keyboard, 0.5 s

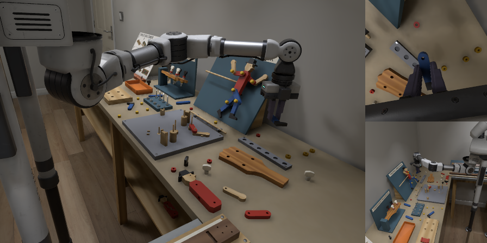R 336 319 755, 2 100 1, 100 -2 5, 17. Base. Camera 440, 2 43 90, 100 -5 0

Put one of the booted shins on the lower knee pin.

> a102 r2 s48 e40 x16
